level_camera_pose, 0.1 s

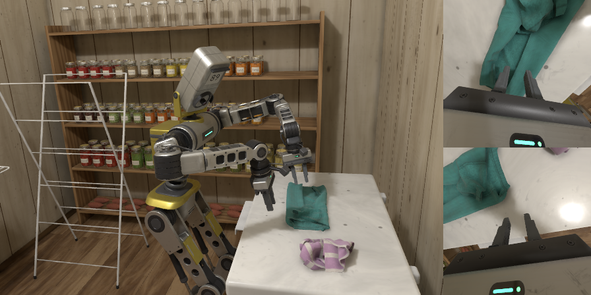R 143 580 1184, 23 97 9, -29 16 -94, 30. L 292 594 1417, 18 98 -10, -98 18 -1, 31. Base. Camera 1535, -1 30 95, 100 4 0
R536645546523597509471516406030 L573648604518598490402518499031 B500500500

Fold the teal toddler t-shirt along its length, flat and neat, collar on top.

L577650612520598492402521506031
